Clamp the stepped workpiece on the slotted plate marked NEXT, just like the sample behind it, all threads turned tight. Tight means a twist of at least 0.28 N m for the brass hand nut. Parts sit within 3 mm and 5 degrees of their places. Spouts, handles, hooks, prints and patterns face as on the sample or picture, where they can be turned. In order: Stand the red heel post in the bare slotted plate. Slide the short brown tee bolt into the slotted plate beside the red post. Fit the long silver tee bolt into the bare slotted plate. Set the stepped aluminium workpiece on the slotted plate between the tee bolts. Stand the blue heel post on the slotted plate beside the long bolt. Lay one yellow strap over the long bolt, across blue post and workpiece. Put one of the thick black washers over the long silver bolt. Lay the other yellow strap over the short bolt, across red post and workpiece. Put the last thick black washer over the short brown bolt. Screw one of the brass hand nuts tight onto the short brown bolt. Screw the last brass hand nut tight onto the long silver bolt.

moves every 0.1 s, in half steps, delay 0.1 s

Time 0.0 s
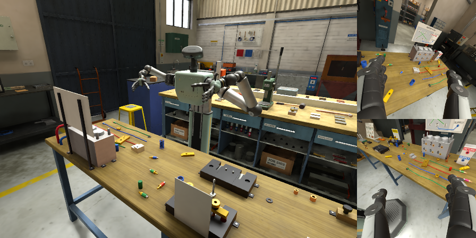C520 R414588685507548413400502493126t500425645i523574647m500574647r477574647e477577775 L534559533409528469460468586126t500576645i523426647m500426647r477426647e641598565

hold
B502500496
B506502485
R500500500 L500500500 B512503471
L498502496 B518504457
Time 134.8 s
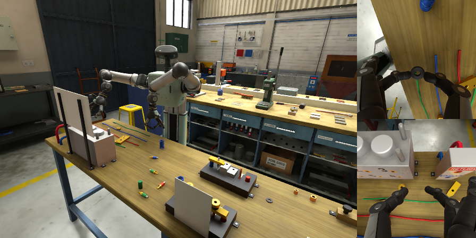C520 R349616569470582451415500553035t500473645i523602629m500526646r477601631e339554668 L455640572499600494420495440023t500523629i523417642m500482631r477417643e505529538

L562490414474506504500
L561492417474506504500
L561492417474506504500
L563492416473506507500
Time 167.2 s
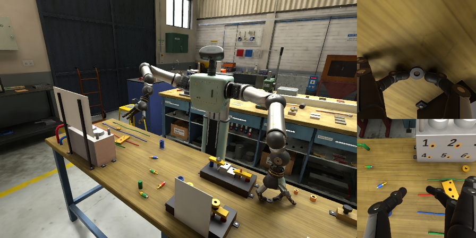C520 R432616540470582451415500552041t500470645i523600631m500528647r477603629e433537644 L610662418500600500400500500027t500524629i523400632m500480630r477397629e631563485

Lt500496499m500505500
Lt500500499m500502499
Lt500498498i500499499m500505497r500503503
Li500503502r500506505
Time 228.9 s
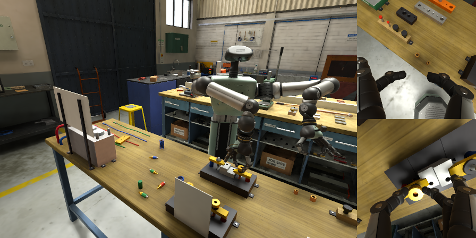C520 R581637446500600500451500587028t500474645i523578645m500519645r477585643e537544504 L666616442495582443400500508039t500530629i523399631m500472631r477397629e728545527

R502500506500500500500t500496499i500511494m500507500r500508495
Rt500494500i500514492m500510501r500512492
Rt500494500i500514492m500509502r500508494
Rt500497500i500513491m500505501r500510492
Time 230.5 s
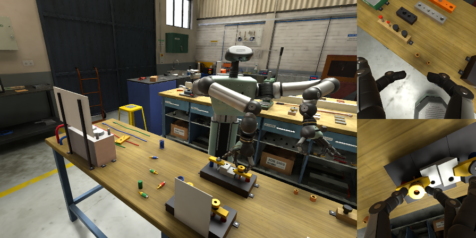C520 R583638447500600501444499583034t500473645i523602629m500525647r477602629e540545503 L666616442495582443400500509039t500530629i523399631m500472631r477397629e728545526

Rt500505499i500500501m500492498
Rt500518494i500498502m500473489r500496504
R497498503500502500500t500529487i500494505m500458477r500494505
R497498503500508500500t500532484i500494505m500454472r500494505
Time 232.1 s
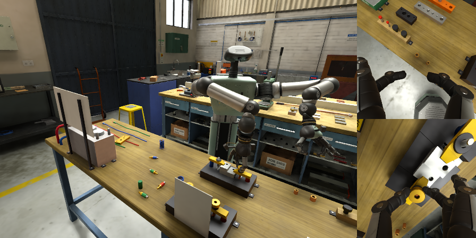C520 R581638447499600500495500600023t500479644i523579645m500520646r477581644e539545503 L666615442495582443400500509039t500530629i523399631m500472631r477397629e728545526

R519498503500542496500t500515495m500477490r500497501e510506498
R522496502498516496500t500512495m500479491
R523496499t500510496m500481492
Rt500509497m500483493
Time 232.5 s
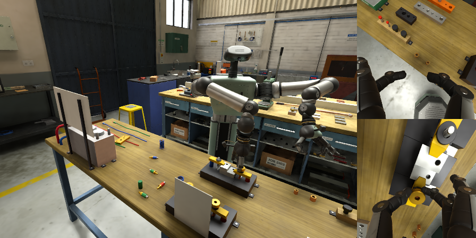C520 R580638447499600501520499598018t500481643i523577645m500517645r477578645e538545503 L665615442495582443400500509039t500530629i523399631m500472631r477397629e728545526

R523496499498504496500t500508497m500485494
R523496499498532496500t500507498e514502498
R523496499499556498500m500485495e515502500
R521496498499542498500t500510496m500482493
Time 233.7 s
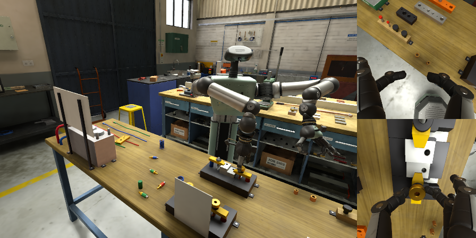C520 R583638447500600501548500588031t500476645i523577645m500524647r477578645e539545503 L666616442495582443400500508039t500530629i523399631m500472631r477397629e728545526

hold
Rt500499499m500500499
Rt500495500i500508496m500505500r500508496
Rt500493500i500514492m500507499r500514492
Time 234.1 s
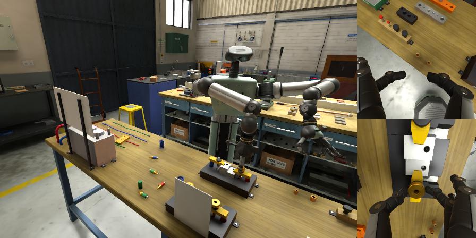C520 R584638447500600500547500588034t500474644i523578645m500525646r477578645e539545503 L666616442495582443400500508039t500530629i523399631m500472631r477397629e728545526

Rt500493501i500514492m500506500r500514492
Rt500496500i500513492m500503500r500513492
Rt500498501i500510493m500500501r500510493
Ri500509493r500509493
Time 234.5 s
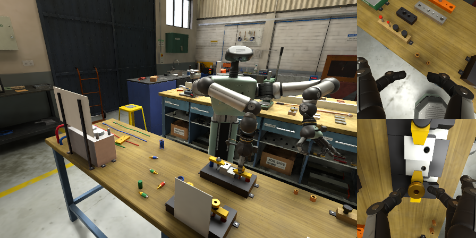C520 R584638447500600500547500588046t500467645i523594636m500531646r477594636e539545503 L666616442495582443400500509039t500530629i523399631m500472631r477397629e728545526

Ri500507495r500506495
Rr500504497
R497498503500498500500t500501500r500502498
R497498503500496500500r500501499
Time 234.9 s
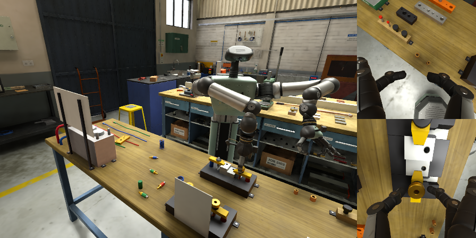C520 R583638447500600500547500588046t500467645i523602629m500531647r477602630e539545503 L666616442495582443400500509039t500530629i523399631m500472631r477397629e728545526

R499498503500496500500
R499498503500502500500
R499498503500532500500e509498501
R497500503500564500500
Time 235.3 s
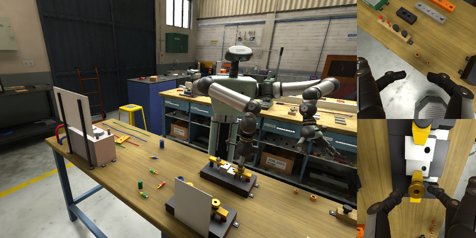C520 R583638447500600501549500587046t500467645i523602629m500531647r477602629e539545503 L666616442495582443400500509039t500530629i523399631m500472631r477397629e728545526

R497498503500578500500e504508498
R499500503500582500500e504504500
R499498503500582500500e509498501
R499498503500582500500
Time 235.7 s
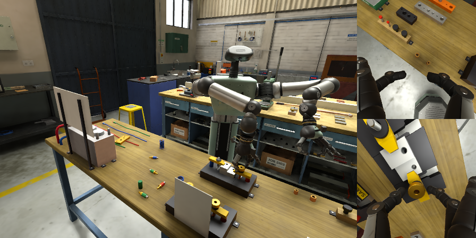C520 R584638447500600501590500544045t500467645i523602629m500531647r477602629e540545503 L666616442495582443400500509039t500530629i523399631m500472631r477397629e728545526

R499498503500582500500e506504500
R497500503500576500500
R499496503500546500500
R499498503500516500500
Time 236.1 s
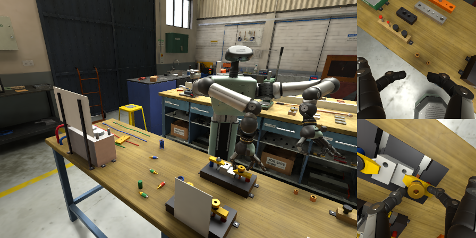C520 R584638446500600501599500488045t500467645i523602629m500531647r477602629e540545503 L666616442495582443400500509039t500530629i523399631m500472631r477397629e728545526

hold
hold
R496498506t500502500m500498500
Rt500505499m500493499e501492502
Rt500516496i500497503m500477493r500496504
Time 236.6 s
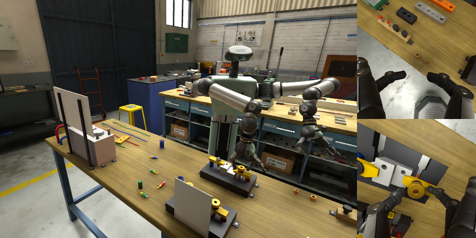C520 R584638447500600501599501486045t500468645i523602629m500530647r477602629e540546503 L666616442495582443400500509039t500530629i523399631m500472631r477397629e728545526

Rt500503500i500500499m500498500r500501500
R497498503t500503501i500501499m500502501
Rt500510497i500499500m500484495r500499500
Rt500523491i500495504m500465484r500497503
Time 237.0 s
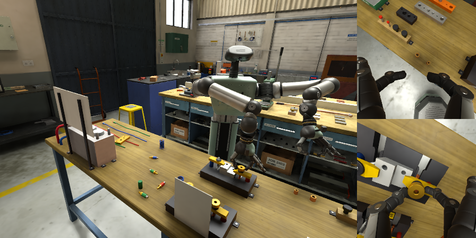C520 R583638447500600501599501486034t500473645i523601630m500525646r477602630e540545503 L666616442495582443400500509039t500530629i523399631m500472631r477397629e728545526

Rt500532485i500494505m500453472r500494505
Ri500494505r500494505
Rt500531485i500494505r500493505
Ri500493505m500455473
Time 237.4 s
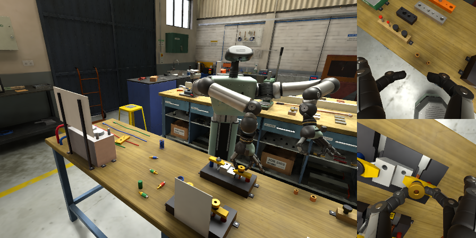C520 R583638447500600501599500486028t500476644i523596634m500522646r477596635e539545503 L666616442495582443400500509039t500530629i523399631m500472631r477397629e728545526

Rt500530486i500493504m500456474r500496503
R497496503499496498500t500529487i500493504m500456475
R497496503500480500500i500493504
R497496503498464501500i500493504e512490502
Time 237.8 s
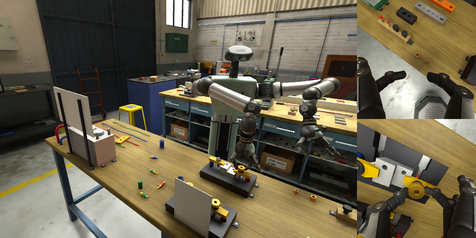C520 R583638447500600501599500487028t500476644i523588640m500522646r477588641e539545503 L666616442495582443400500509039t500530629i523399631m500472631r477397629e728545526

R499496503498456501500i500493504m500457475
R497496503500458500500i500494503m500457476
R497496503500474500500
hold
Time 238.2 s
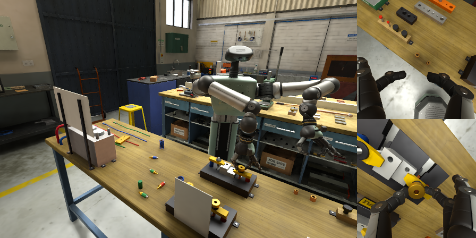C520 R583638447500600501599500516028t500476644i523580644m500522646r477589640e540543504 L666616442495582443400500509039t500530629i523399631m500472631r477397629e728545526

R499496503500498500500t500528487r500499500
hold
hold
Rr500496502
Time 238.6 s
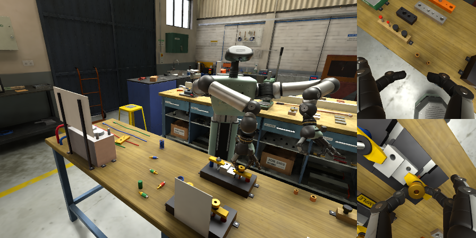C520 R583638447500600501598500521028t500476644i523578645m500522646r477588641e540543504 L666616442495582443400500509039t500530629i523399631m500472631r477397629e728545526

Rr500494503
hold
Rr500495502
Rr500495502
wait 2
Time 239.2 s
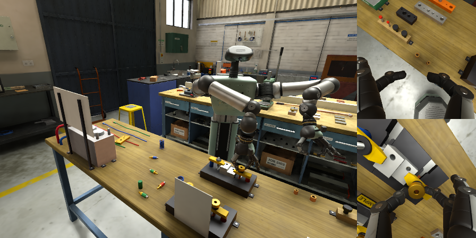C520 R583638447500600501598500520028t500476644i523578645m500522646r477579644e540543504 L666616442495582443400500509039t500530629i523399631m500472631r477397629e728545526

R500494504500456500500
R499494503500412500500e518474508
R499496503498396501500
R499494503498398501500
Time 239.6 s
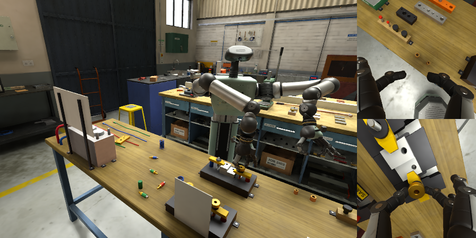C520 R583638447500600501581499559028t500476644i523578645m500522646r477578645e541540505 L666616442495582443400500509039t500530629i523399631m500472631r477397629e728545526

R494494502500422500500e507498501
R491494499500450500500
R493492499500470500500
R496490502498484501500
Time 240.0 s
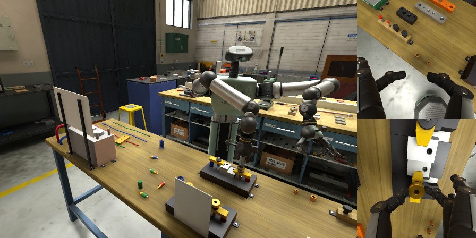C520 R583638447500600501540499592028t500477644i523578645m500522646r477578645e542537506 L666616442495582443400500509039t500530629i523399631m500472631r477397629e728545526

R494490502498506501500
R494490502497530499500
R494492502499550498500t500527488m500458476
R494492502500564500500
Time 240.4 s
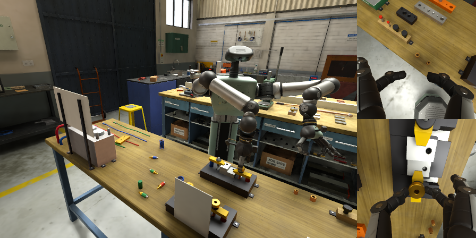C520 R583638447500600501545499589028t500477644i523578645m500522646r477578645e542537506 L666616442495582443400500509039t500530629i523399631m500472631r477397629e728545526

R496492502500570500500
R497492503500564500500t500526489m500458477
R495492504500542500500
hold
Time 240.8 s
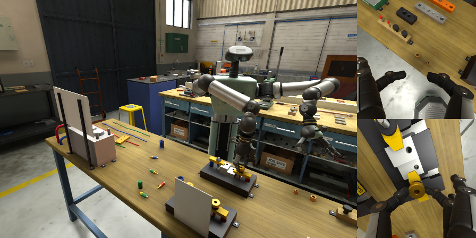C520 R583638447500600501583499555028t500477644i523578645m500523646r477578645e540541504 L666616442495582443400500509039t500530629i523399631m500472631r477397629e728545526

hold
R496492502498538501500
R494494502498574501500
R495494504500586500500e502518495
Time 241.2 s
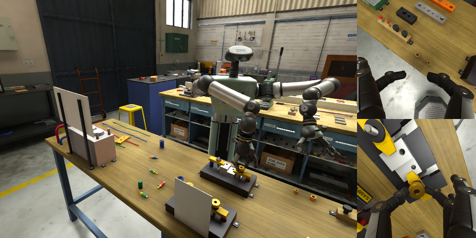C520 R583638446500600500593500536028t500477644i523578645m500523646r477578645e539542504 L666616442495582443400500509039t500530629i523399631m500472631r477397629e728545526

R495492504500580500500t500525490m500459478e508502499
R494494502500550500500e509496501
R494494502500520500500t500524490
Rm500460479
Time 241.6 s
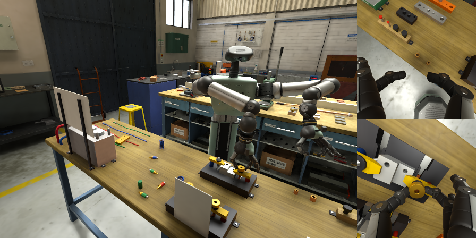C520 R583638446500600501600500491028t500477644i523578645m500523646r477578645e539544504 L666616442495582443400500509039t500530629i523399631m500472631r477397629e728545526

Rt500523490
R494494502500506500500m500461480
R495494504500534500500
R495494504498558501500e508500499
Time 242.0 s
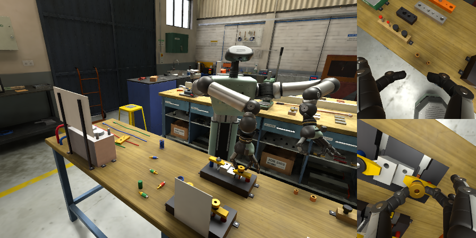C520 R583638446500600501599500485028t500477644i523578645m500523646r477578645e539544504 L666616442495582443400500509039t500530629i523399631m500472631r477397629e728545526

R494494502500544500500
R495496504500518500500
hold
hold
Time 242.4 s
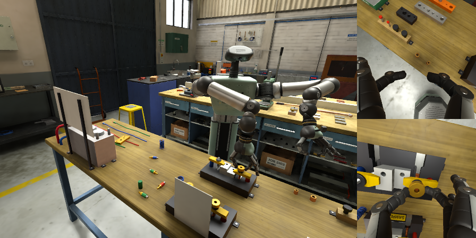C520 R583637446501600500592500462028t500477644i523578645m500523646r477578645e538544504 L666616442495582443400500509039t500530629i523399631m500472631r477397629e728545526

R495496504501536502500
R497496503501566502500e511502500
R499498507500548500500
Rt500521491m500463481
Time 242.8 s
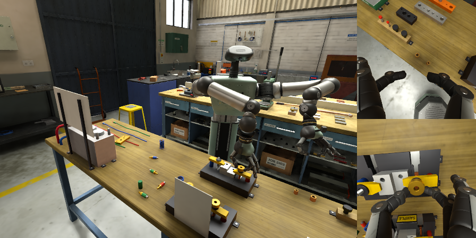C520 R582637445500600500578500437026t500477644i523578645m500522646r477578645e539544504 L666616442495582443400500509039t500530629i523399631m500472631r477397629e728545526

R500498511502504499500t500521492m500465482
Rt500520492
Rm500466483
Rt500515495m500473489
Rt500505498m500490497
Rt500499500m500500501
Rm500500499
